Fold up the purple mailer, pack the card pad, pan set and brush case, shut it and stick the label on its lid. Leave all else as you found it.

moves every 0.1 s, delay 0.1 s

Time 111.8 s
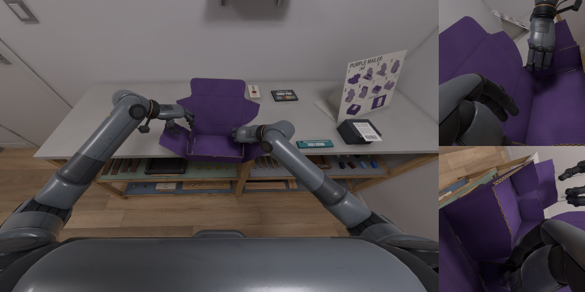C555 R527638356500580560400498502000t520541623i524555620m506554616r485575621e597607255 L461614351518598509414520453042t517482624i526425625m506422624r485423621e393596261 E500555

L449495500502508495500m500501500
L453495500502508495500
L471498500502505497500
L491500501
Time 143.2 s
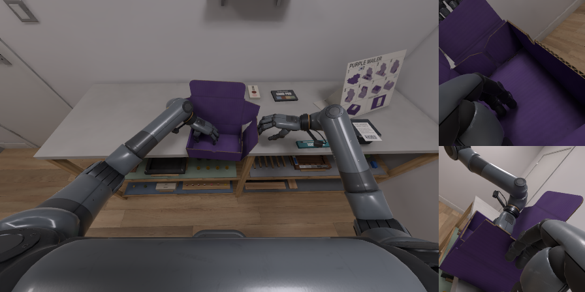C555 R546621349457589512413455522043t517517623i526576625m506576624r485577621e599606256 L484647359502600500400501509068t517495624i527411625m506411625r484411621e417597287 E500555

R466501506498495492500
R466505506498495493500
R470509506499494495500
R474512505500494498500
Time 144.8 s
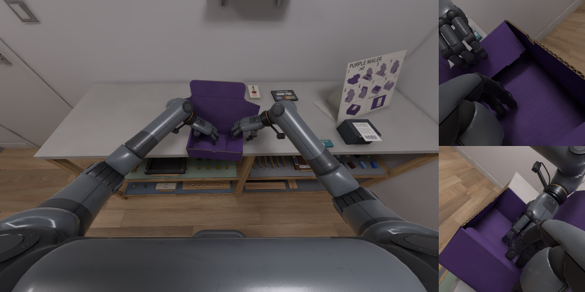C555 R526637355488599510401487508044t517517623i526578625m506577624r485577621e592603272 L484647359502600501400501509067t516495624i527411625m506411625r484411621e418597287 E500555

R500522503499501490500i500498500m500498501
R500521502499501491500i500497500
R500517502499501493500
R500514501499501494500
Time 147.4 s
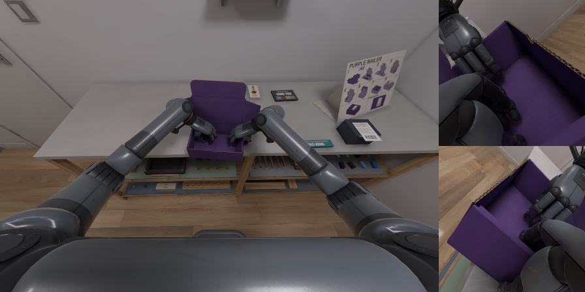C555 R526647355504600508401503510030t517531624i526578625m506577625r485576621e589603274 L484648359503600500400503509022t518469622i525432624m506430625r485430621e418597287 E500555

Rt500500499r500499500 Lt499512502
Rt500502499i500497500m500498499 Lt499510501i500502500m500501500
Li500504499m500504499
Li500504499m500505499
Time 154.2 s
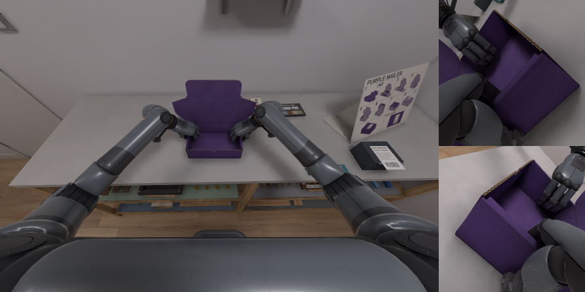C555 R526647359503600509400503497006t517543622i525566624m506566624r486565620e587601279 L465645360500597524400500498005t517462623i525441624m506439624r486439620e403600271 E500555

R500500498513501502500i500497500 L500498499509501500500
R501500496516501502500i500498500 L501497497511501500500
R501501496517502502500i501498500 L501497497511501500500
R501501497517501502500i501498500 L500500498512501500500
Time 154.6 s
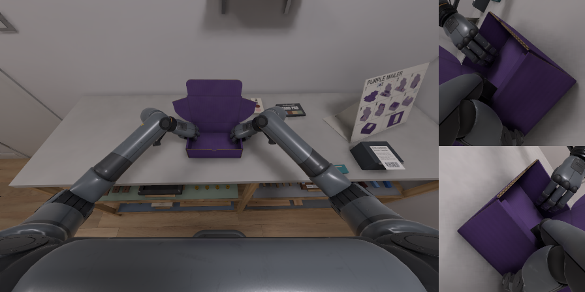C555 R526647359501596527400501499007t516542622i525565624m506566624r486565620e590603273 L465644360500593536400500499006t517462623i525441624m506439624r486439620e402601267 E500555

R501501497517500501500t501505499i501499500 L500503498513500500500
R500501497518500500500i501499500 L500504498514500500500
R500501497518501500500 L500503497514500500500
R500503498515500500500i501498499m500498499 L500504497512500501500
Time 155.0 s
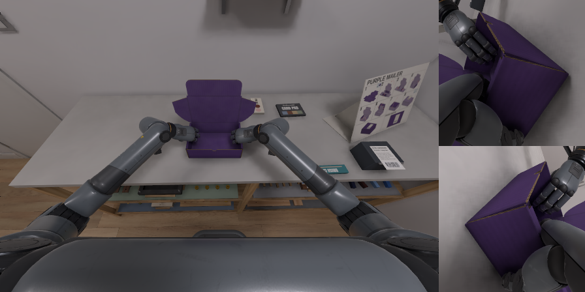C555 R526647358499586551400500500007t517542623i525565624m506566624r486565621e594607261 L465645360500584554400501500006t517462623i525441624m506439624r486439620e400604259 E500555

R501505498512500500500t500506498i500498500 L500506498509500501500
R501508498510500500500 L500508499508500500500
R501510497510499500500m500499500 L500509500507501500500
R502511497508498500500t500509497i500497499m500498500 L500508500504501501500
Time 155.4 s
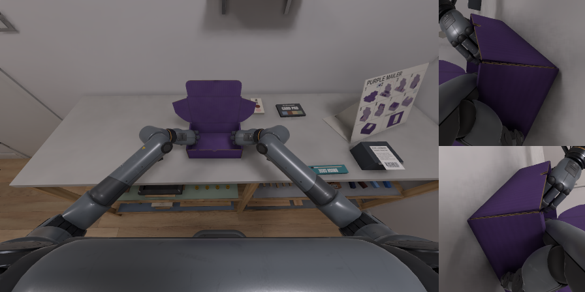C555 R526646359500578562400500501007t517542623i525564624m506565624r486565620e594610255 L465645360500576565400501499005t517462623i525441624m506440624r486440620e400606253 E500555

hold
R502512498 L499510501501500500500
L499509500
R502511498505498500500
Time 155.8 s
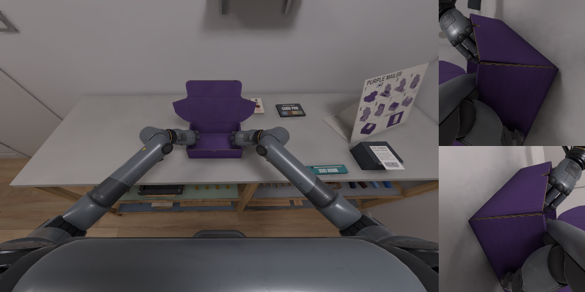C555 R526646359501577564400500502006t517541623i525564624m506564624r486565620e594610254 L465645360500576565400500499005t517462623i525441624m506440624r486440620e400606253 E500555

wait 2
R502512498t501507498r500500501 L499511500t501493498i500503499
R502514498t500502499i500499500m500499500r500500501 L499512500t500498499i500501500m500501500
R502515498t500499500i500501500m500501500r500501500 L499514500t500501500i500499500m500499500r500499500
R502516498t500499500i500502500m500502500r500501499 L499515500t500501500i500499500m500498500r500498500
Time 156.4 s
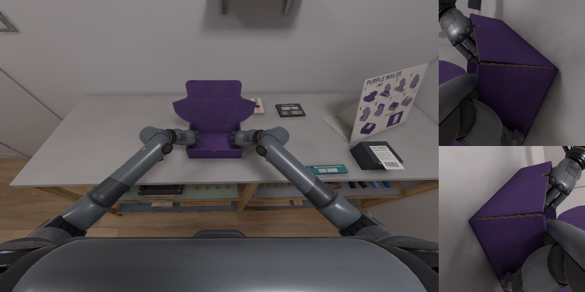C555 R526646359501577564400500502007t517541623i525564624m506564624r486565621e594610255 L465645360500576565400501499006t517463623i525441624m506440624r486440620e400606253 E500555

R503517499t500499500i500503500m500503500r500503499 L499517500t500502500i500498500m500497500r500497500
R503519499t500498500i500503500m500503500r500503500 L499518501t500502500i500497500m500497500r500497500
Rt500493499i501506500m500506500r499506500 L498518501t500507500i501494500m500494500r499494500
Rt500486499i501506501 Lt501510500i501494500m500494500
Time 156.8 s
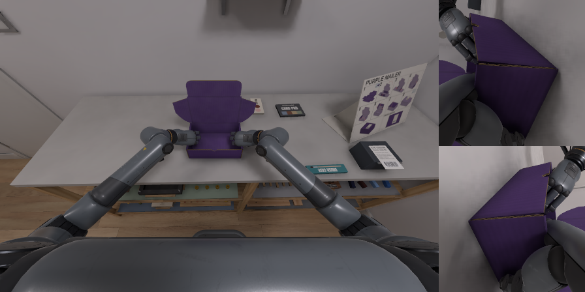C555 R526646359500577564400499501013t517537624i525567624m506567624r486568620e594610255 L465646361500576565400501499012t516466623i525438624m506437624r486437620e400606254 E500555

Rt500487500i500504501m500502500r500503500 Lm500496500
Rt500492500i500501500m500499500r500499501 Lt500505500i500497500r500498501
Ri500498500m500497500r500497501 Lt500501500
Ri500497500 Lm500500501
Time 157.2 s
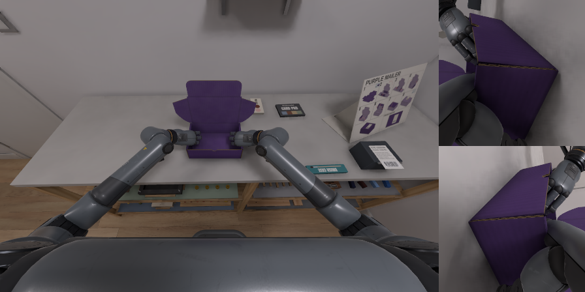C555 R526646359500577564400499501029t517525623i526571625m506571624r485571621e594610255 L465646361500576565400501499026t517475623i525433624m506432624r486432620e400606255 E500555

R504516501r500498500 L497515502
R503508500 L498506501
R502497499 L498496501
R501485500503499500500 L499484501502501500500
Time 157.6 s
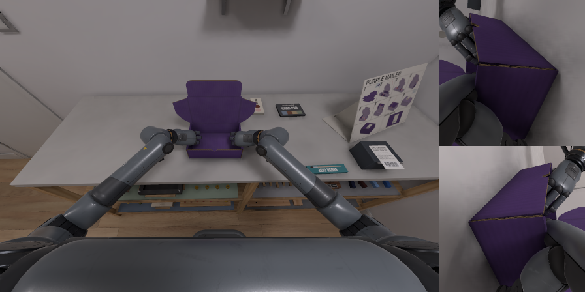C555 R526646359500577563400500501027t517525623i526569625m506568624r485569621e594610255 L465646360499577564400500499026t517475623i525432624m506432625r485431621e400606254 E500555

R500474500500499500500e503495505 L500472501498501500500e496494506
R499465500493499500500e503491517 L501465500492501499500
R499463501487499500500 L500463502487500499500
R500462504484499500500 L500462504484500500500
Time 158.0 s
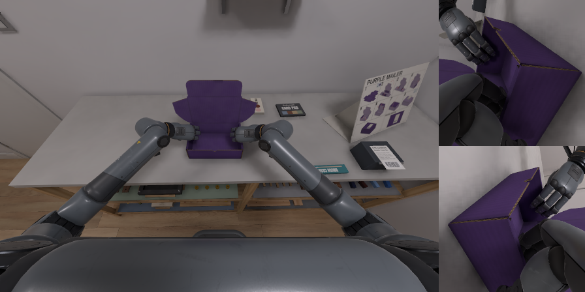C555 R526634358500582558400500500027t517525623i525569625m506568624r485569621e596606261 L465633359500581558400500500026t517475623i525432624m506432625r485431621e398602260 E500555

R500464504485500500500 L501465504484500500500
R500478502490500500500 L500478502490500500500
R500492500
hold
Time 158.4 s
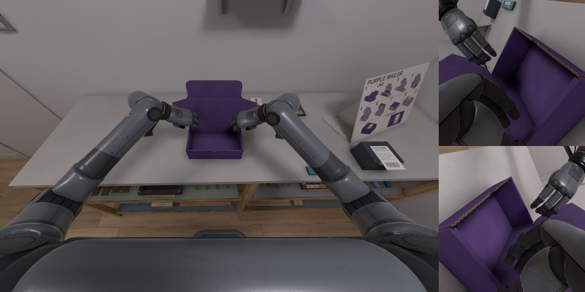C555 R526622358500590543400500500027t517525623i525569625m506568624r485569621e596601269 L465622359500590543400500500026t517475623i525432624m506432625r485431621e397597267 E500555

hold
R500501500
hold
R500501499
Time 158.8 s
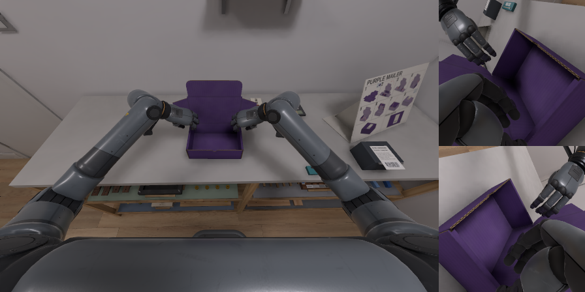C555 R526622358500591542400500500027t517525623i525569625m506568624r485569621e596601269 L465622360500590543400500500026t517475623i525432624m506432625r485431621e397597268 E500555

R500501498 L500501499
hold
hold
hold
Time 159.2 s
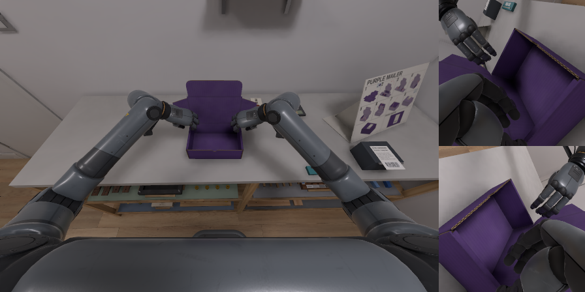C555 R526622357500591542400500500027t517525623i525569625m506568624r485569621e596601269 L465622359500590543400500500026t517475623i525432624m506432625r485431621e397597268 E500555

Rt499498501i500503500m500501500
Rt499484502i502519500m500511501r500504500
Rt499461498i504540495m500532499r498517501
Rt500447488i505548488m500549491r496539496
Rt501454482i504540484m500550483r495554485
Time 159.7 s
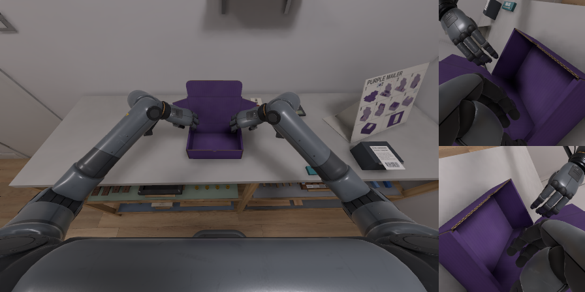C555 R526622357500591542400500500092t516492623i529604621m506597624r484585622e596601269 L465622359500590543400500500026t517475623i525432624m506432625r485431621e397597268 E500555

Rt501472484
Ri501513491
Rt500496496m500506496r499510493
Rt500498498
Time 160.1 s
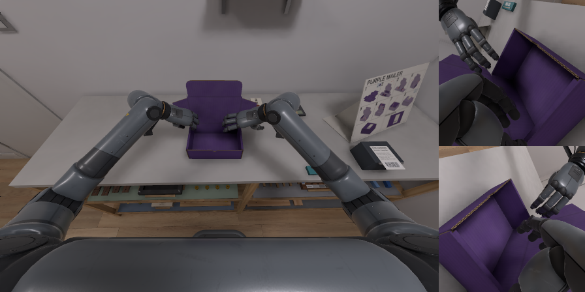C555 R526622357500591542400500500096t517464608i532627608m506629609r480627607e596601269 L465622359500590543400500500026t517475623i525432624m506432625r485431621e397597268 E500555

R506498499499502501500t500503502i500496504m500496504r500496504 L501495500499500500500
R522490497495507504500t500507507i499490509m500490509r501489509 L501478500498499500500
R539486495492512506500t500512509i499488510m500487510r501488510 L501461500498499499500
R547491495490515508500t500508506i499488508m500488508r501494504e514499479 L502454499496499498500
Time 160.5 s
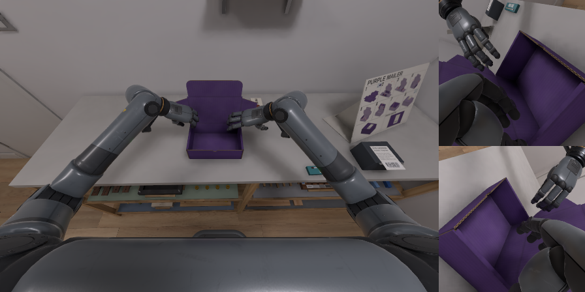C555 R532620356499593538400497507096t517468611i531624612m506624614r480622611e598601267 L465616359500591541400500499026t517475623i525432624m506432625r485431621e397595269 E500555

R549498496490515508500t500505503m500494504r501494504e511501478 L502454498493499498500
R547500500491515508500m500497502 L502454499492499497500
R545500504491515508500i500499501m500499501 L502454500491499495500
R547499509491516507500 L503454501489499495500
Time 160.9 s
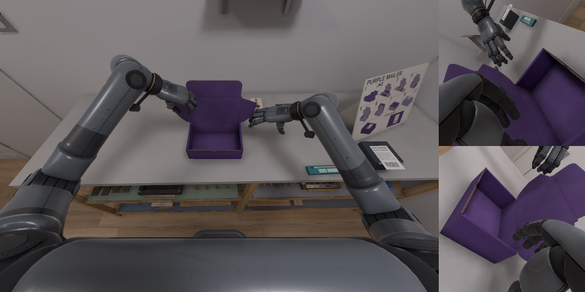C555 R555619355494597524407486533096t517475616i530614618m506616620r481615617e604600257 L466593359504595530400505498026t517475623i525432624m506432625r485431621e397587279 E500555

R552498514490518506500t500501500 L504455502488499494500
R555498519488521506500t500503500 L504456503488499494500
R549499519489520505500t500501501i500498501m500499500 L504457506488498495500
R528500511494511503500t499500500i500499500 L504454511487498496500
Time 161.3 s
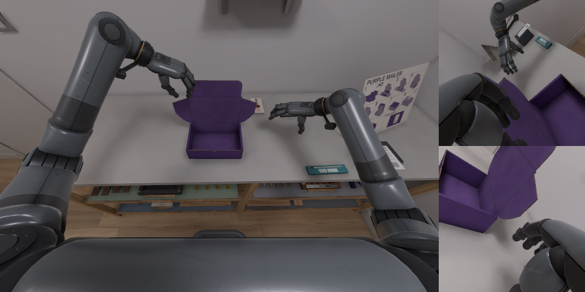C555 R575618361490599511420485558096t517477617i530614619m506615620r481615617e606598258 L468576359511598515401512495026t517475623i525432624m506432625r485431621e400580288 E500555

Rt500501501 L504457512488498497500
R499500500i500501499 L502474506493499499500
R499500500500500499500i500501500m500501500
Rt500501500
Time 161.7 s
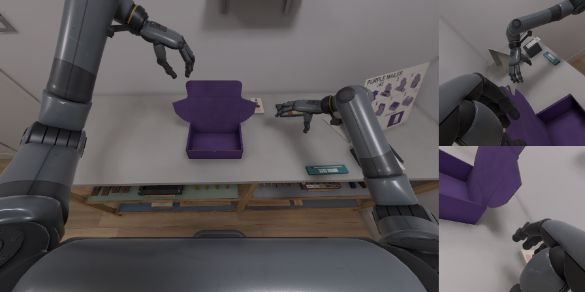C555 R579618363489599509424486563096t517478618i530613619m506614620r481615617e607596260 L469562362514599501401514491026t517475623i525432624m506432625r485431621e406569297 E500555

hold
hold
hold
R500499499 L500499500
hold
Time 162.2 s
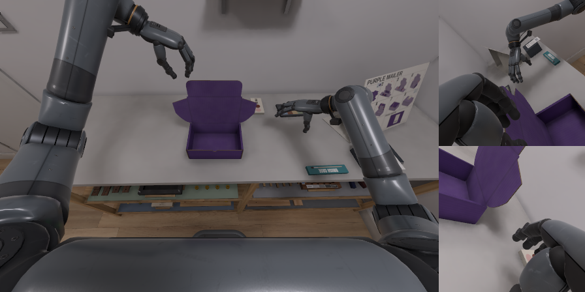C555 R579618363489599509424486563096t517479617i530614619m506615620r481615617e607596260 L469562362514599502401514491026t517475623i525432624m506432625r485431621e406569297 E500555

hold
hold
B500500499
B500500494
L500500500 B500500485
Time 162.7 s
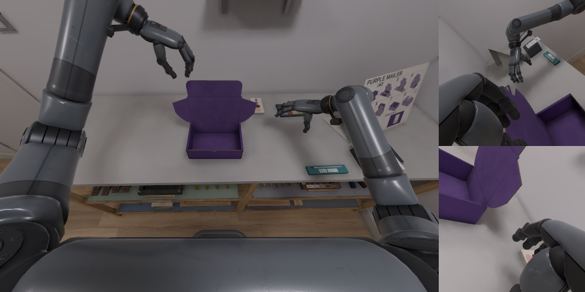C555 R580618363489599509424486563096t517479617i530614619m506615620r481615617e607596260 L469562362514599502401514491026t517475623i525432624m506432625r485431621e406568297 E500555

B500500473
R502500500 L502500500 B500500463
L503500500 B500500455
B500500448
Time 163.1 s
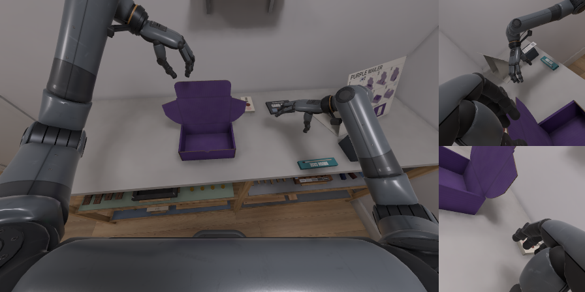C555 R580618363489599509424486563096t517479617i530614619m506615620r481615617e607596262 L469562362514599502401514491026t517475623i525432624m506432625r485431621e405568296 E500555

R501500499 L501500500 B500500441
B500500435
L501499500 B500500429
B500500424
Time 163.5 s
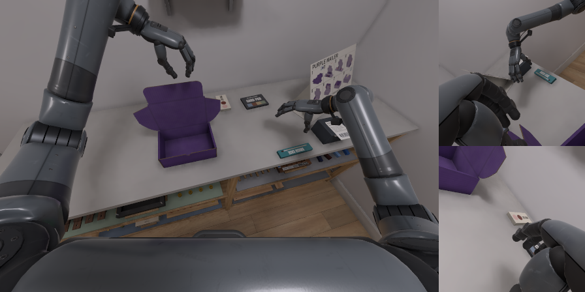C555 R580618362489599509424486563096t517479617i530614619m506615620r481615617e607596260 L470562362514599502401514491026t517475623i525432624m506432625r485431621e407568298 E500555

R501500499 B500500421
L501500499 B500500419
B500500418
B500500418
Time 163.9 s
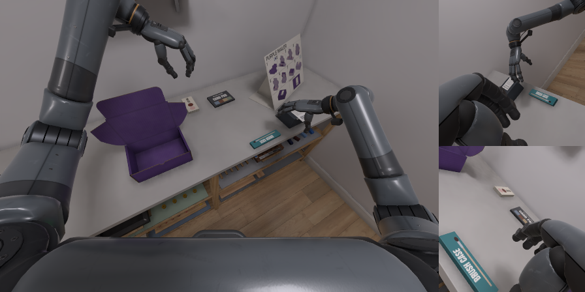C555 R580618362489599509424486563096t517479617i530614619m506615620r481615617e607596259 L470562362514599501401514491026t517475623i525432624m506432625r485431621e407568298 E500555

B500500420
B500500423
B500500426
B500500431
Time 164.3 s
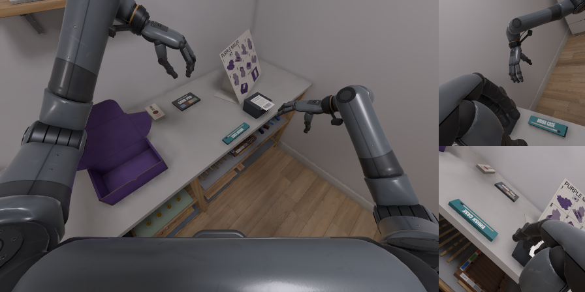C555 R580618362489599509424486563096t517479617i530614619m506615620r481615617e607596259 L470562362514599501401514491026t517475623i525432624m506432625r485431621e406568298 E500555

B500500437
R499500500 B500500445
L498500500 B500500452
B500500461
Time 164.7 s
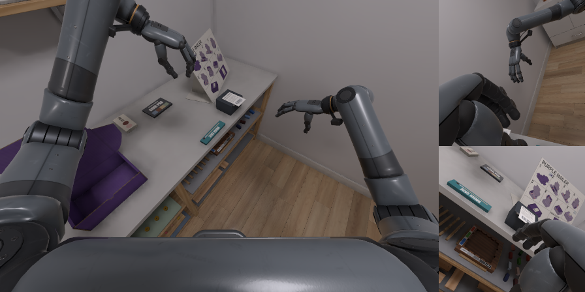C555 R580618362489599509424486563096t517479617i530614619m506615620r481615617e606596262 L470562362513599502401514491026t517475623i525432624m506432625r485431621e405568296 E500555

R499499500 B500500470
R498499500 B500500479
L498500499 B500500488
R498500501 B503500496
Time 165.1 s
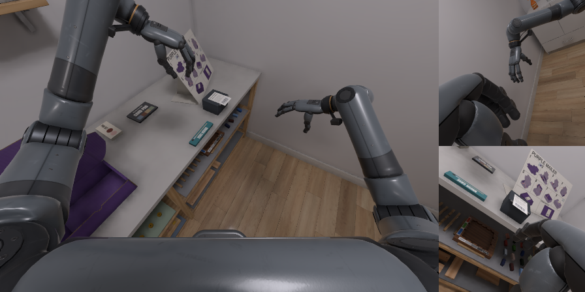C555 R580618362489599509424486563096t517479617i530614619m506615620r481615617e607596260 L469562362513599502401514491026t517475623i525432624m506432625r485431621e406568297 E500555

B514500501
B528500502
B536500501
B533500500
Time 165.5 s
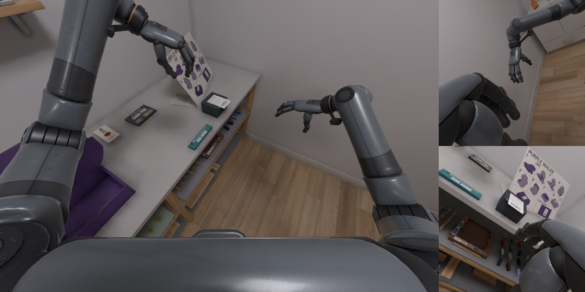C555 R579617363489599509424486563096t517479617i530614619m506615620r481615617e607596259 L469562363514599502401514491026t517475623i525432624m506432625r485431621e406569297 E500555

L500501502 B520500500
B506500503
B499500509
B498500519
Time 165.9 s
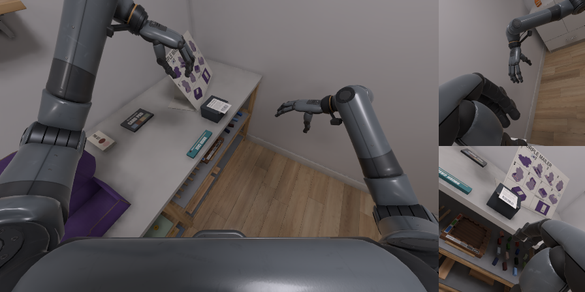C556 R579619361489599508424487563096t517479617i530614619m506615620r481615617e607596255 L469563361514599500401514491026t517475623i525432624m506432625r485431621e406568294 E500555

B499500530
R498501505 L498502505 B500500539
B500500547
B501500554
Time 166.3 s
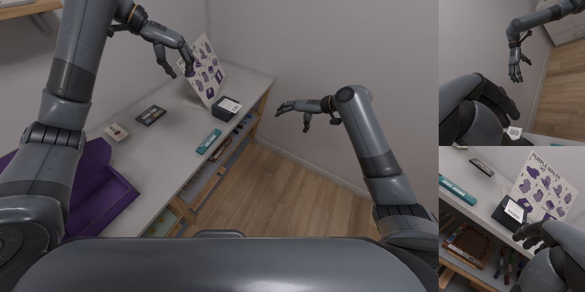C556 R579618363489599509424486563096t517479617i530614619m506615620r481615617e607596259 L469563362513599501401514491026t517475623i525432624m506432625r485431621e406568296 E500555

R499498497 L499498496 B500500560
R498496496 B500500566
L499499498 B500500572
L499501502 B500500576
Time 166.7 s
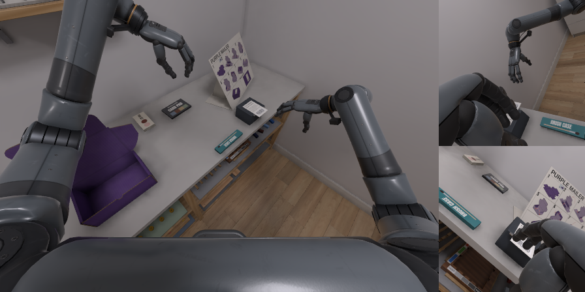C555 R579617363489599509424486563096t517479617i530614619m506615620r481615617e608596258 L469562362514599502401514491026t517475623i525432624m506432625r485431621e408569301 E500555

B500500579
B500500581
B500500583
R499499499 B500500583
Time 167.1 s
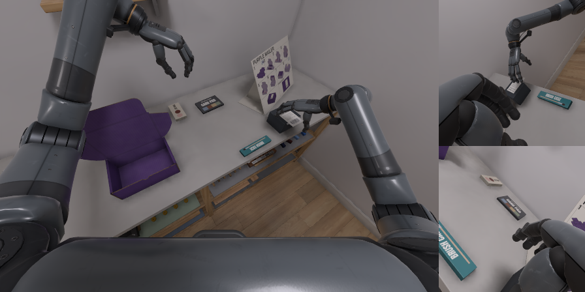C555 R579618363489599509424486563096t517479617i530614619m506615620r481615617e608596257 L469562362514599501401514491026t517475623i525432624m506432625r485431621e409568300 E500555

B500500581
B500500578
B500500574
B500500570
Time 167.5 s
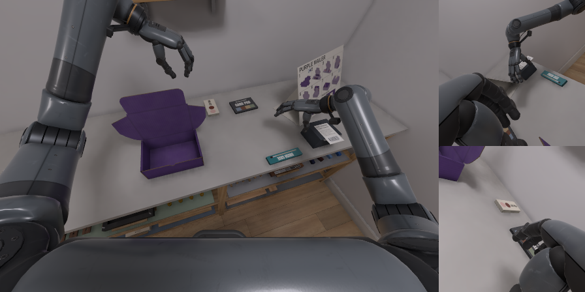C555 R579618363489599509424486563096t517479617i530614619m506615620r481615617e607596260 L469562362514599501401514491026t517475623i525432624m506432625r485431621e406568297 E500555

R501499499 B500500564
B500500557
B500500549
B500500542
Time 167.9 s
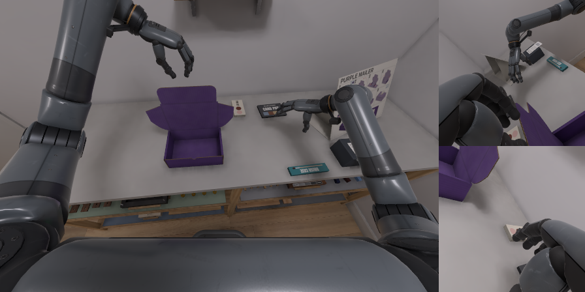C555 R579618363489599509424486563096t517479617i530614619m506615620r481615617e607596260 L469562362514599502401514491026t517475623i525432624m506432625r485431621e406568297 E500555

R501500499 L502500499 B500500533
R501500499 B500500524
B500500515
R502500499 L502499500
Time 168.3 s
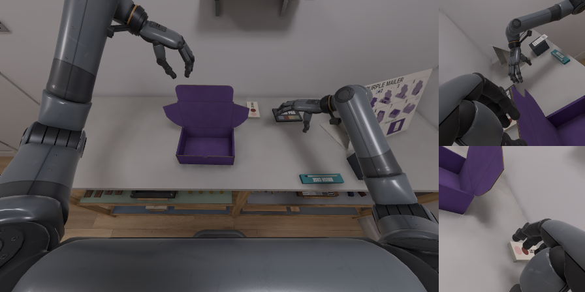C555 R579618363489599509424486563096t517479617i530614619m506615620r481615617e607596260 L469562362514599502401514491026t517475623i525432624m506432625r485431621e406569297 E500555

hold
hold
L500500500
hold
